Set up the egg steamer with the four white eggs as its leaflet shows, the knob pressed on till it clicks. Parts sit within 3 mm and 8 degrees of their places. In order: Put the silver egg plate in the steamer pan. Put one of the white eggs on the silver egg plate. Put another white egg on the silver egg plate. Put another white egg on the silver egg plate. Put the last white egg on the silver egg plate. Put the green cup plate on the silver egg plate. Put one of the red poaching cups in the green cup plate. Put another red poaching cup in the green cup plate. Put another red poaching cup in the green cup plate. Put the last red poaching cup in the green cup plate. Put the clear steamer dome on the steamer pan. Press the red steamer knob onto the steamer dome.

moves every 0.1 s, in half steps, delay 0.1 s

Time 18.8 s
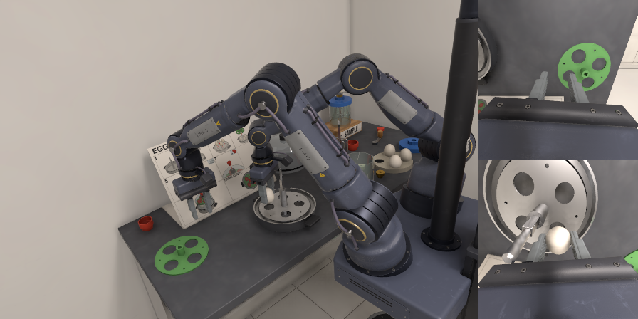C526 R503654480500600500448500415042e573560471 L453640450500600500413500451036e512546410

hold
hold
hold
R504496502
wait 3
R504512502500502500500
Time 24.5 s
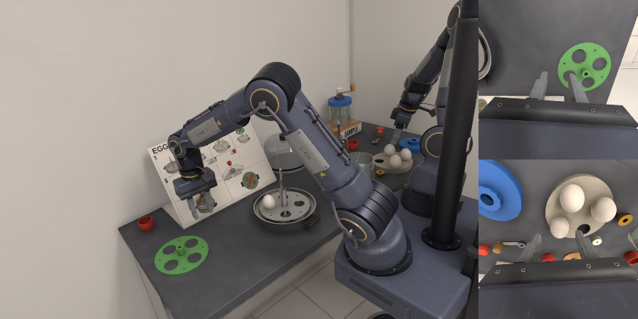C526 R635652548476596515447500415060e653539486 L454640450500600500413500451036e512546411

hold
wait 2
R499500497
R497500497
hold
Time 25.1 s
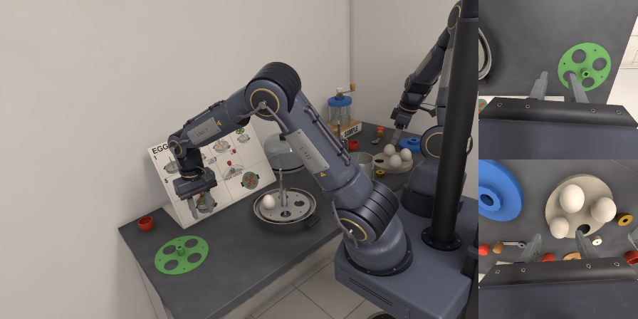C526 R635653548476596515447500415060e653539486 L454640450500600500413500451036e512546411

hold
hold
R496516500
R491534505
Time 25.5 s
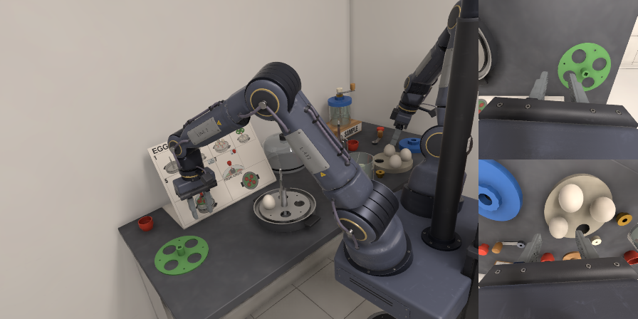C526 R634654548476596515447500415060e652539487 L454640450500600500413500451036e512546411

R489546506
R489546506500500500496
R492542503
R495534502500500500500
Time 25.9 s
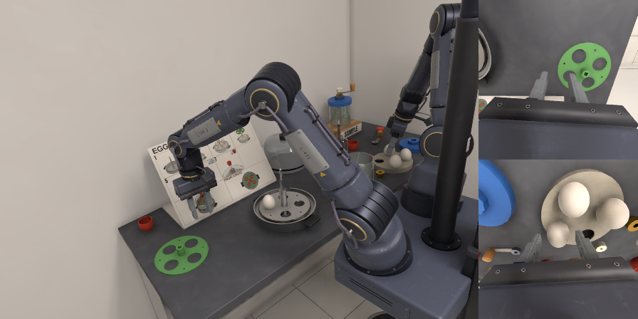C526 R631663549477596515447500415060e645542498 L454640450500600500413500451036e512546411

R497518501
R498506499500500500496
R501500498500500500496
R501498498500500500496
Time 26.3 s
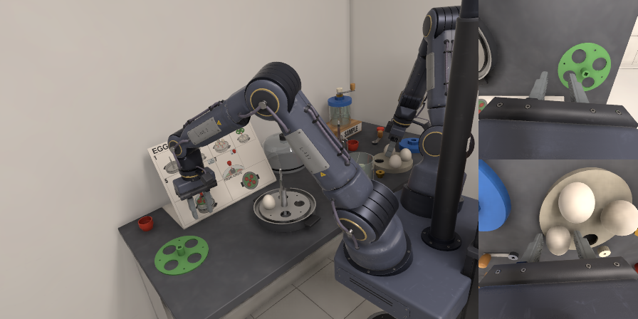C526 R631666549477596514447500415052e644543500 L454640450500600500413500451036e512546411

R501498498500500500496
R501498498500500500496
R501500498500500500496
R501500498500500500496
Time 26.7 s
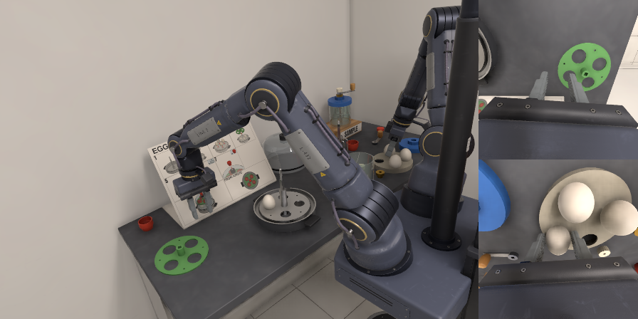C526 R631666549477596514447500415044e644543500 L454640450500600500413500451036e512546411

R501498498500500500496
hold
R501498498500500500496
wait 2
Re511502500
hold
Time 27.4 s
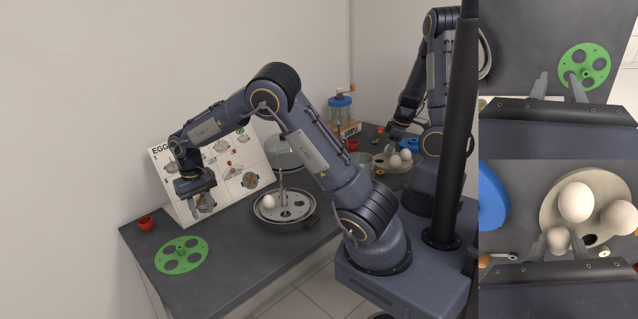C526 R631666549477596514447500415042e645543500 L454640450500600500413500451036e512546411

Re521502498
R501490498
R501472498e523492473
R485460495
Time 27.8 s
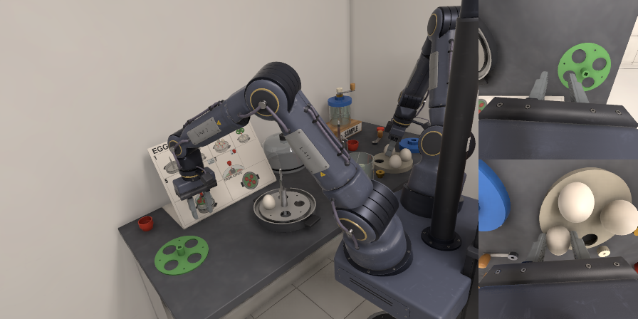C526 R631665549477596514447500415042e648542497 L454640450500600500413500451036e512546411

R458460486500502500500
R431468478500506500500
R410470471500508500500
R401474467500510500500
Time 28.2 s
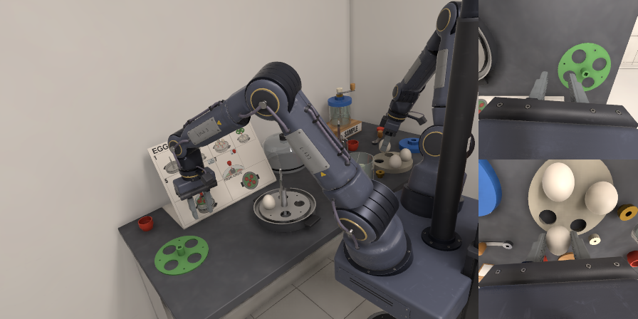C526 R620657546478596515445500416042e649539490 L454640450500600500413500451036e512546411

R397476466501510503500
R400478465501510503500
R398480464499512502500
R397482461499512502500
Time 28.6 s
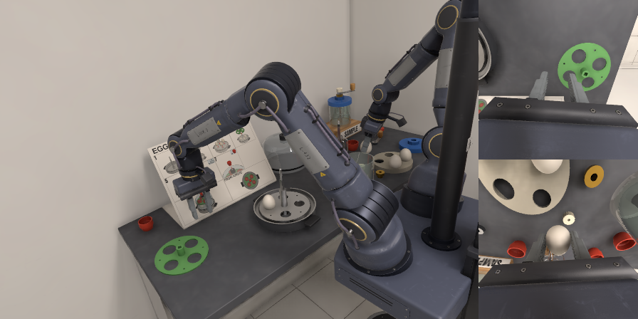C526 R599653539478596517440501420042e645538489 L454640450500600500413500451036e512546411

R397484457499514502500
R399486451499514502500
R404488445500514500500
R414490438500512500500
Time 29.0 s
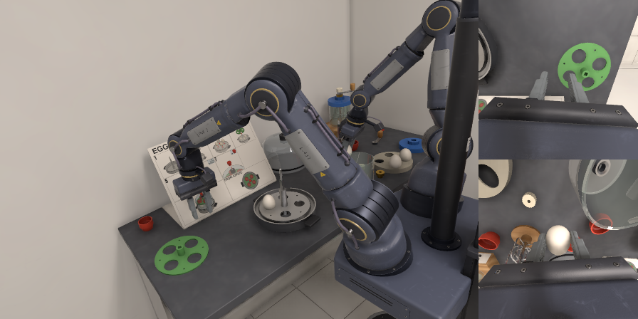C526 R577650530480596519432500427042e633537488 L454640450500600500413500451036e512546411

R418494427499512502500e436496466
R429496419499514502500
R439498410499514502500
R446500404499514502500
